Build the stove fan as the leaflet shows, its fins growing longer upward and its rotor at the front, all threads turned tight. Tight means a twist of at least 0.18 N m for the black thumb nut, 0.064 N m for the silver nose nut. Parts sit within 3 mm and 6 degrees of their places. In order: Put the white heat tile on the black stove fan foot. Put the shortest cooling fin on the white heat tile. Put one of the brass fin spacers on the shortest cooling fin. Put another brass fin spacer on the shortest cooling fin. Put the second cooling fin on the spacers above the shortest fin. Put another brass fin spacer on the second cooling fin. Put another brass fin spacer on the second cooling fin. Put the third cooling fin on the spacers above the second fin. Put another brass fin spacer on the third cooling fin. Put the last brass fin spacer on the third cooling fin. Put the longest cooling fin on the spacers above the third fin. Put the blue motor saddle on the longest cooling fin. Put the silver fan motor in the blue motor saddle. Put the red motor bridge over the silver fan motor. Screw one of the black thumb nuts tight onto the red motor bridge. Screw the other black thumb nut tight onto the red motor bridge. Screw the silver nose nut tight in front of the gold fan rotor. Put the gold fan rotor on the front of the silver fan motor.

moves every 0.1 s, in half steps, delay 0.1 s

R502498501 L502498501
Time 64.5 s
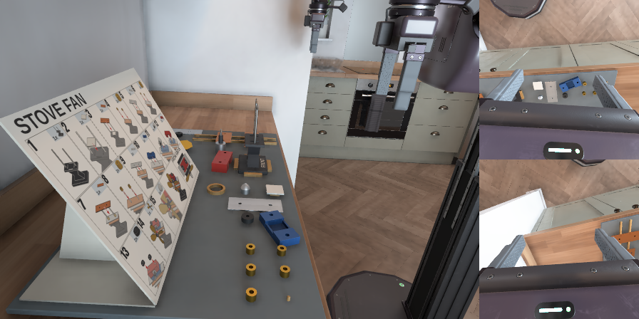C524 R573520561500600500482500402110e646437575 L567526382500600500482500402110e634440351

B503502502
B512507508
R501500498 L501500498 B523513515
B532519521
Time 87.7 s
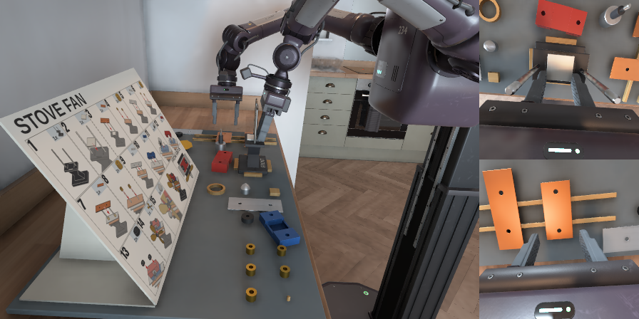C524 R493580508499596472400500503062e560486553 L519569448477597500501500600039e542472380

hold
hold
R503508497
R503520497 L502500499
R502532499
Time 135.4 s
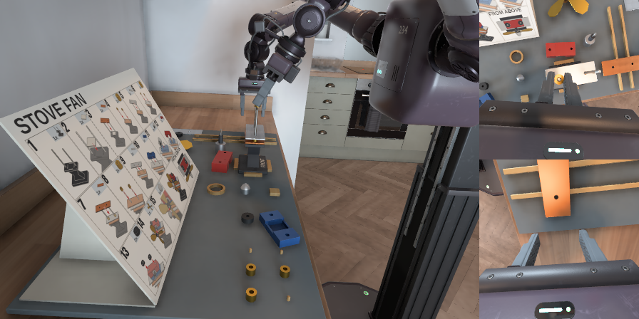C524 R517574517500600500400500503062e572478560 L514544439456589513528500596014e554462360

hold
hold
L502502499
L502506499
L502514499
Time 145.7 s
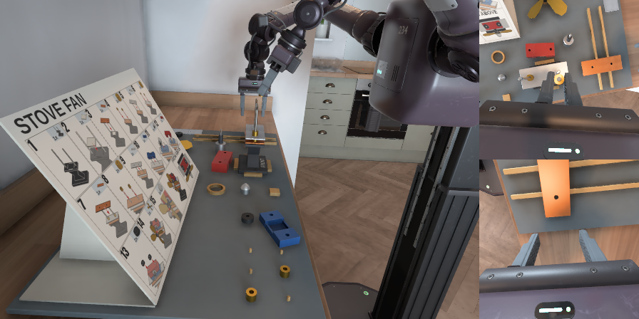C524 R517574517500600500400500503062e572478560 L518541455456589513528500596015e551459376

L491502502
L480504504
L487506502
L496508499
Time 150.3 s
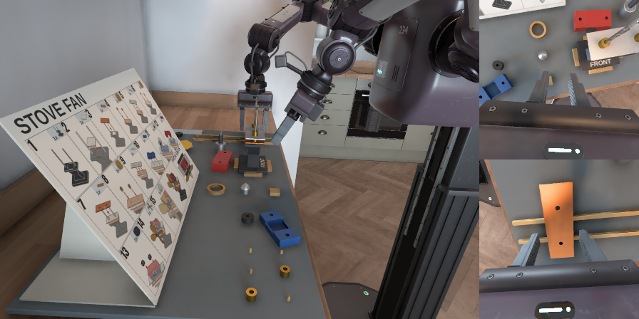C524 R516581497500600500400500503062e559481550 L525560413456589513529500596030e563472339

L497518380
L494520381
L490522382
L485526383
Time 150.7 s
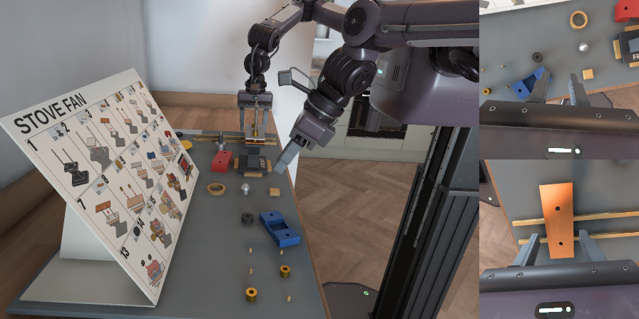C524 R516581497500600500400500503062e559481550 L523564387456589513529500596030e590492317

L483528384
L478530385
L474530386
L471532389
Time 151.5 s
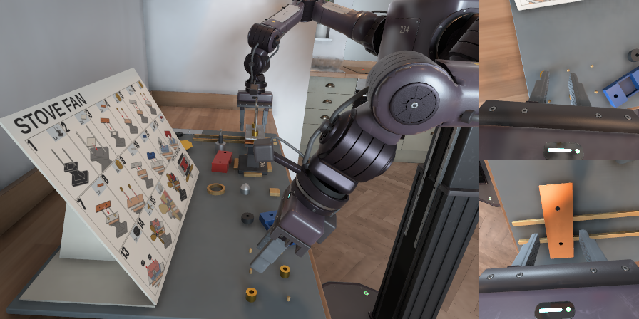C524 R516581497500600500400500503062e559481550 L512578340457589513528499596030e614508314

L492506477
L499500496
hold
hold
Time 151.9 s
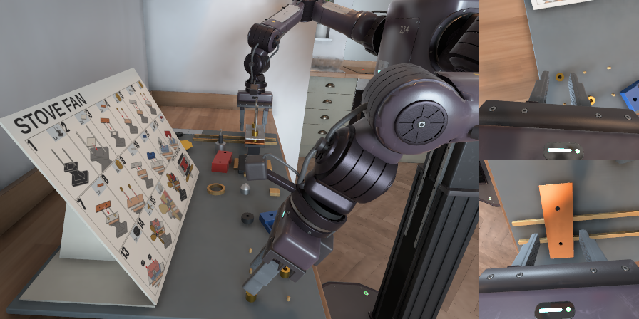C524 R516581497500600500400500503062e559481550 L509581332457589513529500596030e613507314

hold
hold
R501500502 L503496505
R503500505 L502496507
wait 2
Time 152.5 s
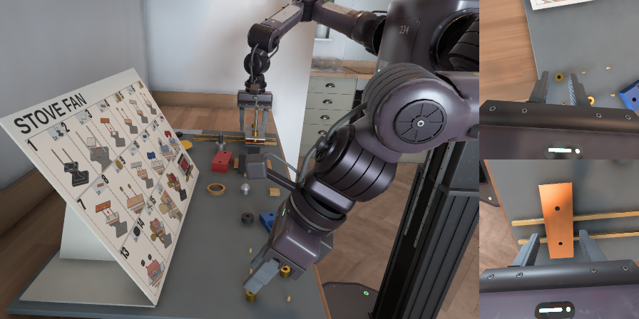C524 R516581497500600500400500503062e559481550 L509580333457589513528500596030e613507314

R501498502
L501498502
R501502502
R501512502
R501524502
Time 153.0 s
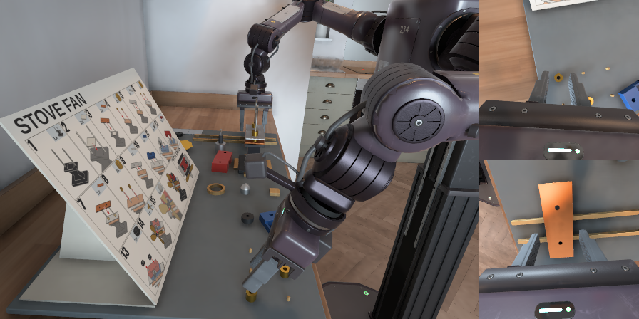C524 R516581497500600500400500503062e559481550 L509580333456589513528500596030e613507314

R502534501
R502536501
R501526502
R501512502
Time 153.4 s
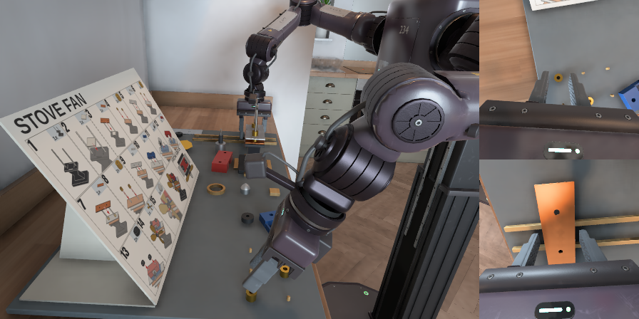C524 R516589497500600500400500503062e557484549 L509580333457589513528500596030e613507314

R503504503
hold
hold
R502498501500502500460
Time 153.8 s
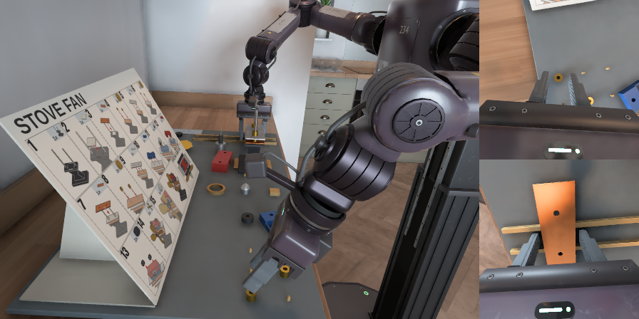C524 R516590498500600500400500503062e557485549 L509580333456589513528500596030e613507314

R502498501500502500460
R501500502500500500460
R503500503500500500460
R501500502500500500490
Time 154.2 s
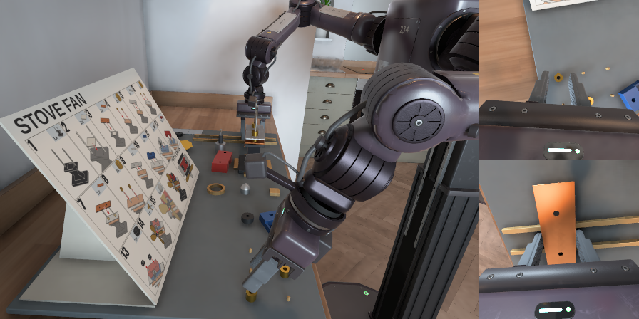C524 R516590497500600500400500503050e557485549 L509580333456589513528500596030e613507314

R501500502500500500490
R501500502499500502490
hold
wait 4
R504490501
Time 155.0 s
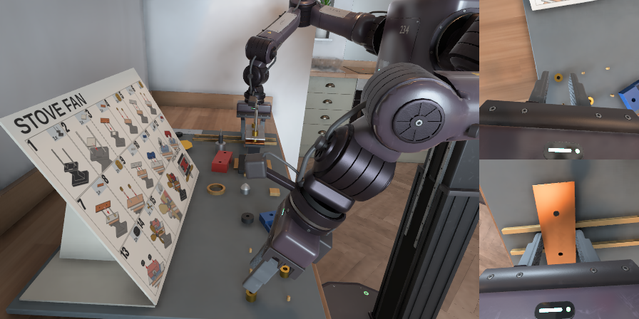C524 R516590497500600500400500504049e557485549 L509580333456589513528500596030e613507314

R504476499
R512452487
R523428472
R532412457
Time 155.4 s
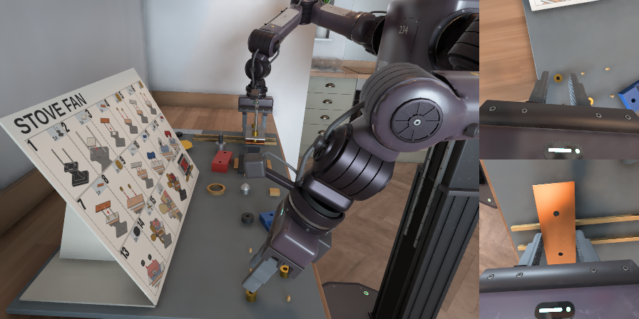C524 R518582495500600500400500504049e558483550 L509580333457589513528500596030e613507314

R537408448e504454480
R537406440e504442468
R538410436e505434457
R535414431e504434451
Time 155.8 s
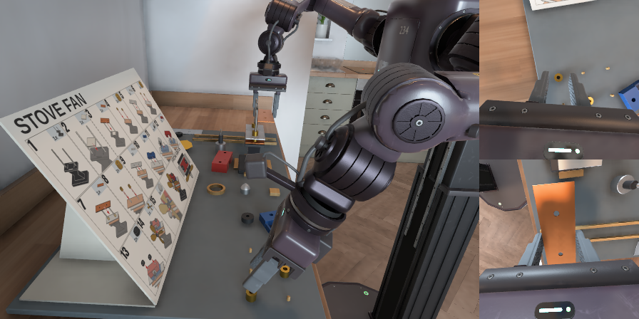C524 R525562483499600500400499504049e560473546 L509581333456589513528500596030e613507314

R533418426e507434444
R527428416e499446435
R518438412e488462428
R495462413e478478420
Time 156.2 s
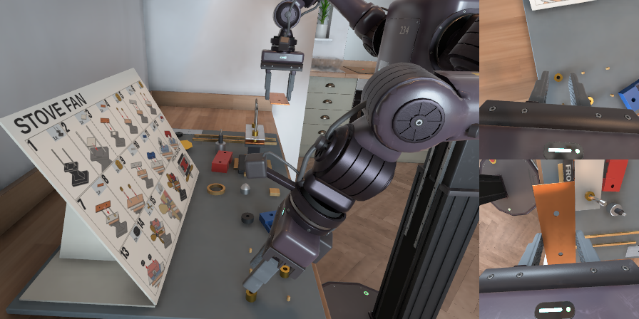C524 R531545465499600500400499503049e561459534 L509580333456589513528500596030e613507314

R472484419e474490419
R462500445498498499500
R464506473
R481506494
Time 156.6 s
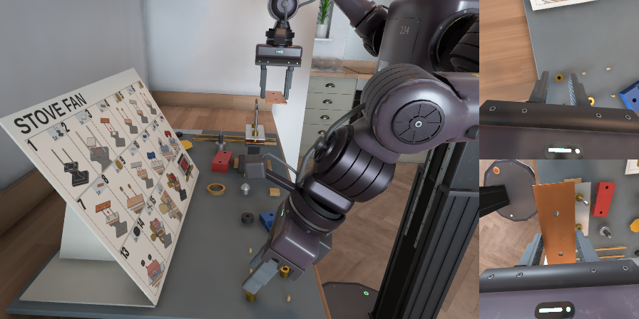C524 R525543449500600500400500503049e556455518 L509581333457589513528500596030e612507314

R497500503
hold
hold
hold
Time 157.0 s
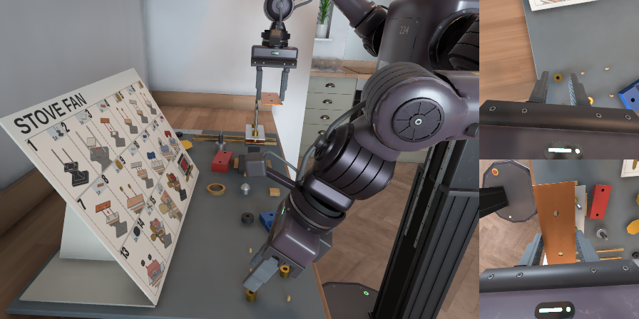C524 R523543449500600500400500503049e555456516 L509580333456589513528500596030e613507314

hold
R482500503
R463500504
R463502504
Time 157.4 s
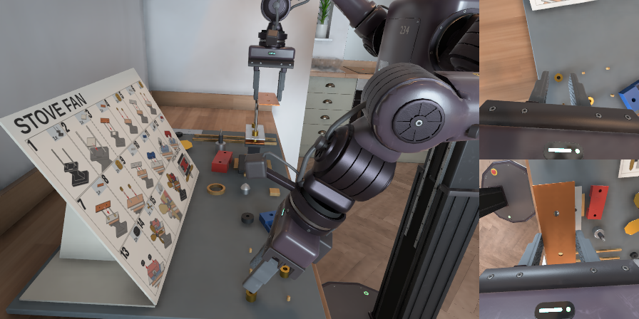C524 R520543449500600500400500503049e555456515 L509580333456589513528500596030e613507314

R472504502
R485504502
R498506501
R503508503
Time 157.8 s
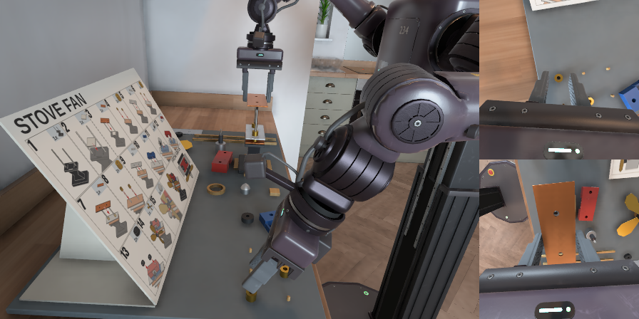C524 R514545449500600500400500503049e553457513 L509581333457589513528500596030e613507314

R503510503
hold
R501502502
hold
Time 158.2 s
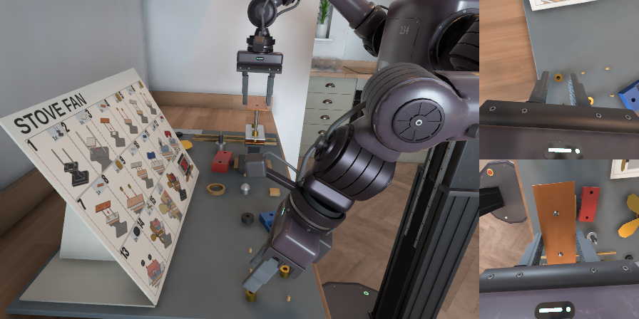C524 R514547449500600500400500503049e553458513 L509580333456589513528500596030e613507314

hold
R503502503
R504508501
R504516501
R504526501
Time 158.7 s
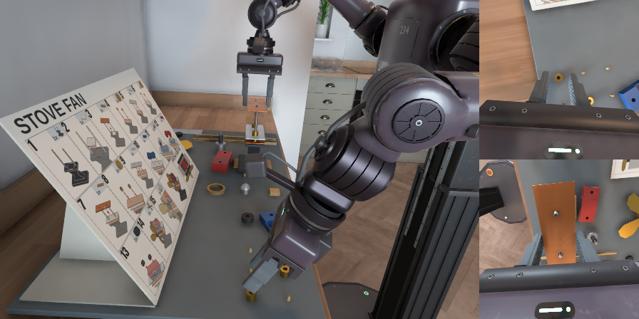C524 R515548449500600500400500503049e552459513 L509580333456589513528500596030e613507314

R503540503 L501508502
R503554503 L499520502
R501546502 L499530502
R503538503 L502534501
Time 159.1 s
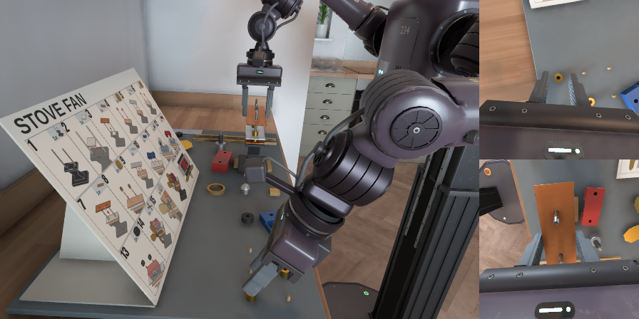C524 R515556449500600500400500503049e550463512 L509583333457589513528500596030e612507314

R504524501 L504526501
R504512501 L504514501
R503504503
hold
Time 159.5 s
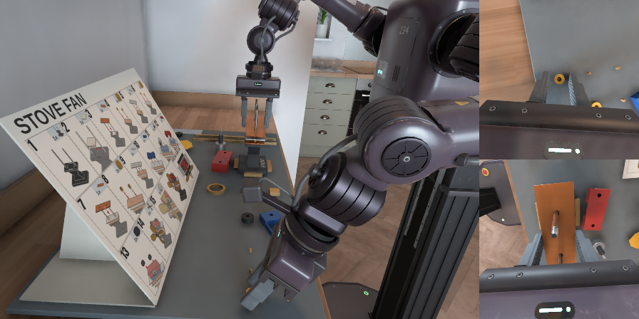C524 R515562449500600499400500503049e548466513 L509589333457589513528500596030e611506314

L501498502
R503502503502500499514 L501498502500498500470
hold
hold
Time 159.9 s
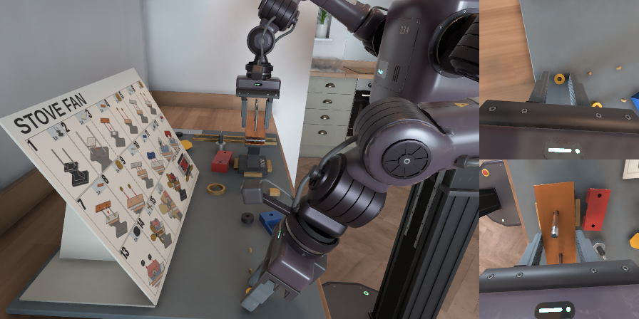C524 R515562449500600499400500503049e548466512 L509589333456589513528500596030e611506314

hold
hold
hold
hold
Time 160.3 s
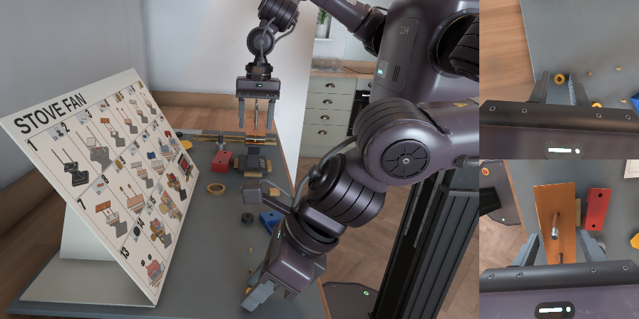C524 R515563449500600500400500503063e548466512 L509589333456589513528500596030e611506314

hold
hold
hold
hold
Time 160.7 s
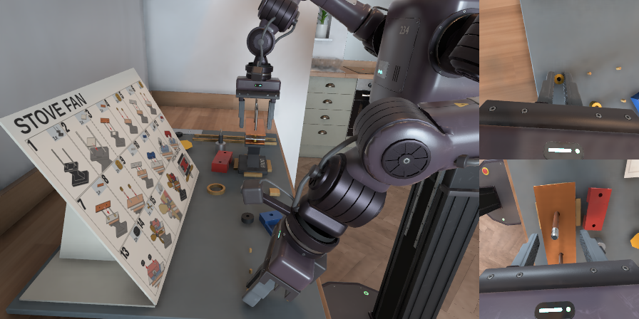C524 R515563449500600500400500503063e548466512 L509589333456589513528500596014e611506314

hold
R501488502 L501490502
R500478506 L503482503
R494468527 L504470501
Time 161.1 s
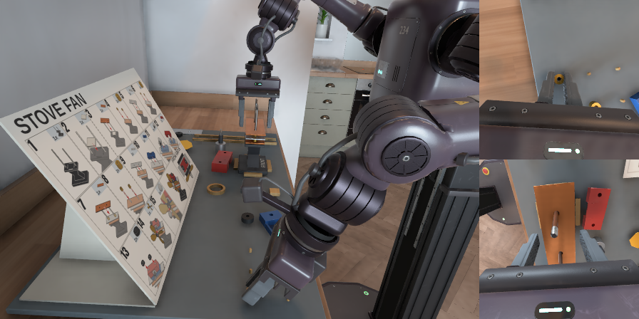C524 R515561449500600500400500503063e548466512 L509588333456589513528500596014e611506314

R486464554499502502500 L503460505
R473478584499510502500 L503456524
R458496604499522504500e517498555 L504452549
R447512607498542508500 L507450581
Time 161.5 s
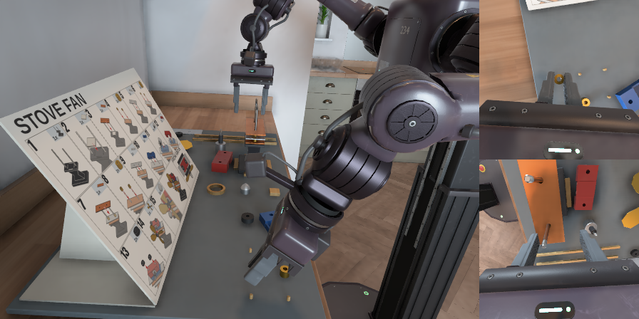C524 R510556463499600500400499508063e552463520 L509580336456589513527500596014e612507314

R439522599498558512500 L509448607
R435532591497566511500 L510448618500502500500
R432538586494570513500 L510448620
R429542581493570515500 L509448622
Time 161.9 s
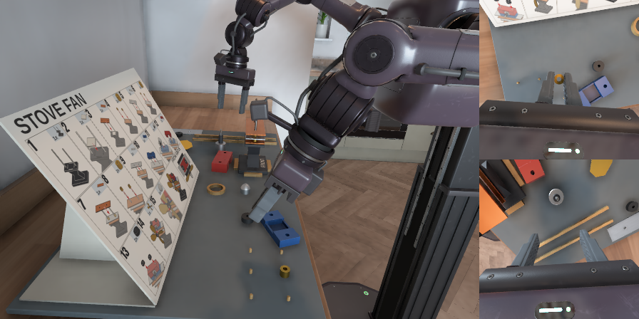C524 R496561484491600499414493551063e554468533 L511569360456589513528500596014e607504314

R426544578492570514500 L509448622
R423546575490570514500 L511450622
R422546572488570513500 L511450622e398432540
R421544568485568514500 L511452622
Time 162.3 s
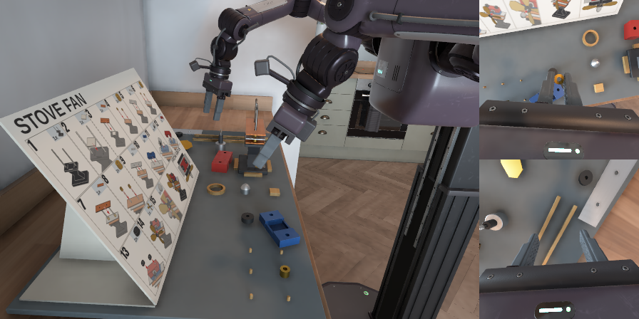C524 R481571499483598500448491585063e552478539 L513559383456589513528500596014e590495317

R425542563485564514500 L511452622
R439532549488550511500 L512454625
R460520530491532508500 L510456624e415420600
R482508511496516505500 L511460622e433414609
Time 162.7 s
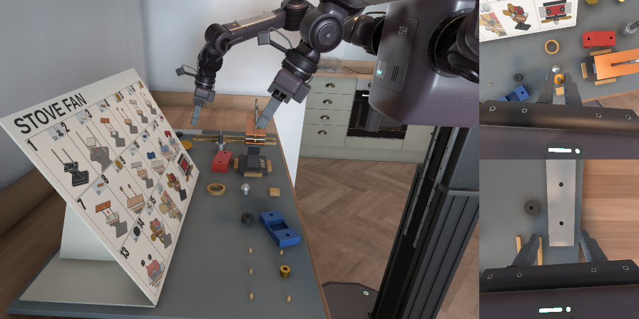C524 R463581514474596501496498600063e549488539 L515547414456589513528500596014e568479332

R498500501 L513462617e455416614
L511472593e472442592
L507484561e481472561
L504492528
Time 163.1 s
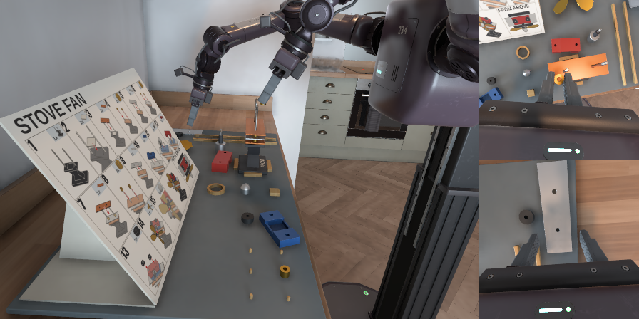C524 R462582516472596501501499600063e548490538 L517541437456589512528501596014e557461356

L503498505
hold
hold
hold
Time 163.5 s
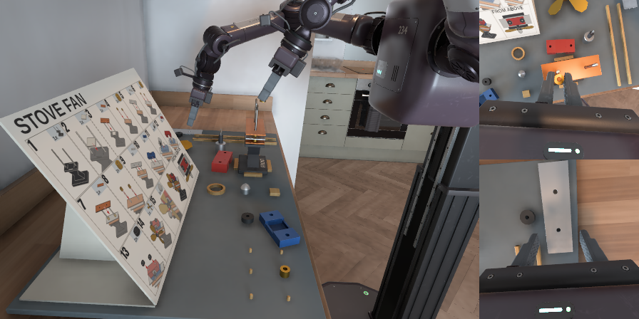C524 R462581515472596501500499600063e548490538 L517540439456589513528500596014e556460359

hold
hold
R505496497 L502500494
hold
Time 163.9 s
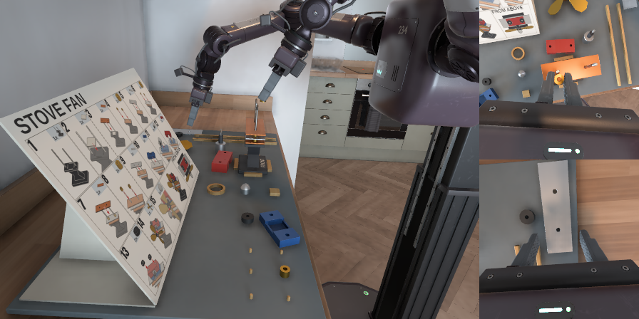C524 R462581515472596501500499600063e548490538 L517540439456589513528500596014e556460359

L503498497
R502498499
hold
L496500501
L484504504
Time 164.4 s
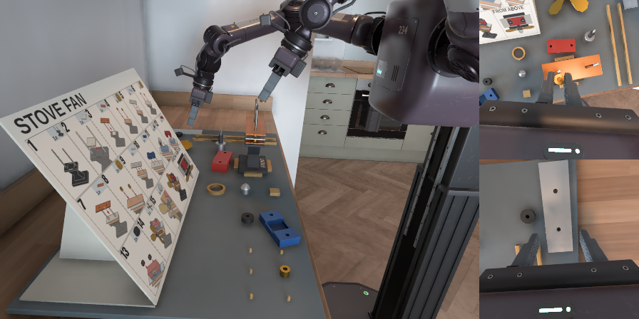C524 R462581515472596501500499600063e548490539 L517540438456589513528500596014e556460359

L484506506
L493508502
L500510500
L502510499
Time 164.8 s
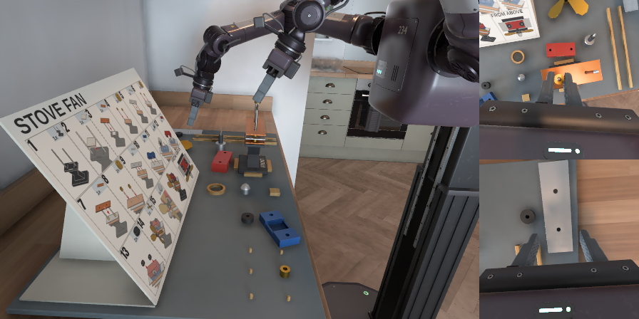C524 R462581515472596501500499600063e548490539 L514542439457589513528500596014e555461360

L504508499
L504504499
hold
hold
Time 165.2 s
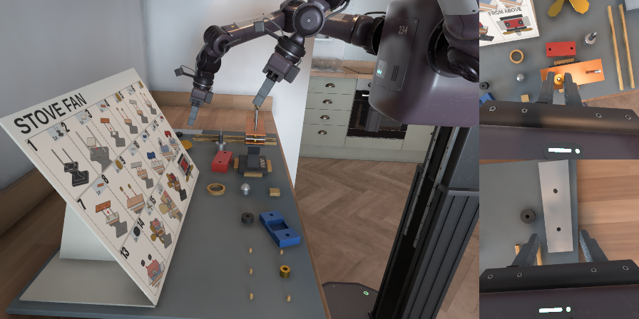C524 R462581515472596501500499600063e548490539 L514544439456589513528500596014e554462360

L501502498
L501508496
L503516497
L502524499
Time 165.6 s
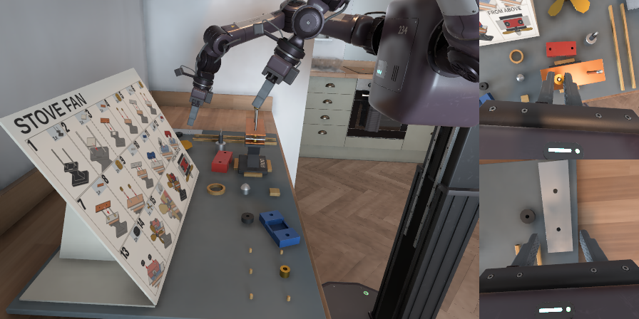C524 R462581515472596501500499600063e548490539 L514545439456589513528500596014e554462360

L504534499
L504556499
L500568500
L500546500
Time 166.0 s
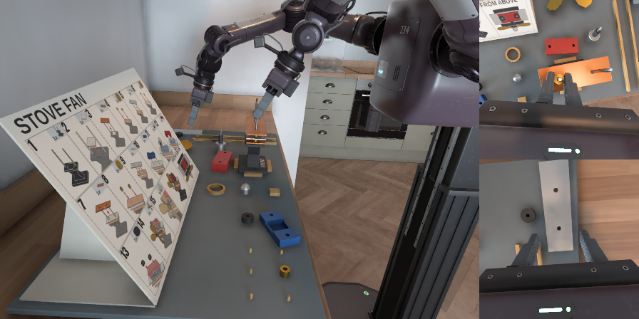C524 R462581515472596501500499600063e548490538 L514554439456589513528500596014e551466361

L505526497
L505514497499500502513
Le498498506
hold
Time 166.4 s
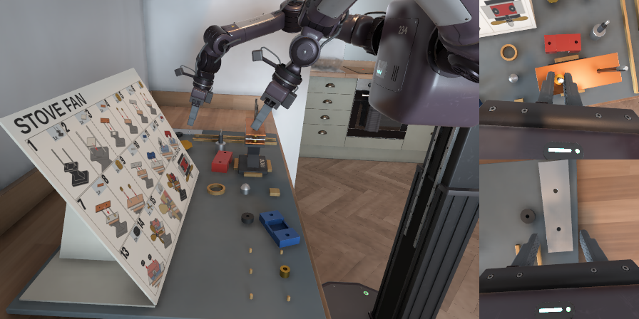C524 R462581515472596501500499600063e549490539 L514559439456589512528501596014e549469363

hold
hold
hold
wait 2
L509492497
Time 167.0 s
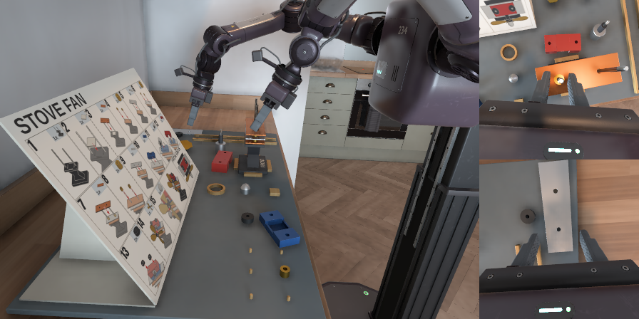C524 R462581515472596501500499600063e548490539 L514559439456589512528501596027e549468363

L519484493
L529476481
L532476462
L526492427
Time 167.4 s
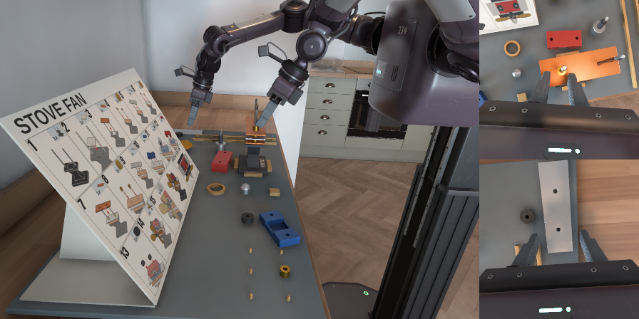C524 R462581515472596501500499600063e549490539 L518556436456589512528501596027e551466361

L517510396500500500503
L510524378e574546380
L506532370e593562380
L508536369e612580386
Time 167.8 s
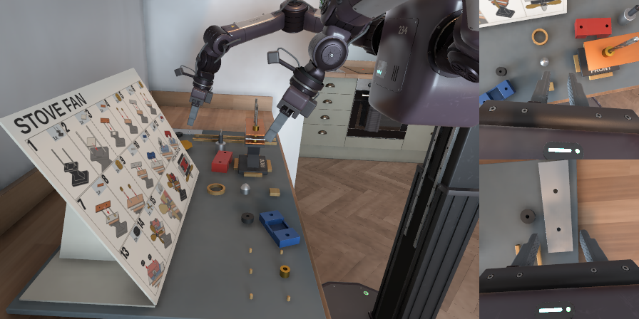C524 R462581515472596501500499600063e548490539 L521559413456589513529500596027e563472339

L510536371e626594402
L509538373500500500500
L507540373
L507540373
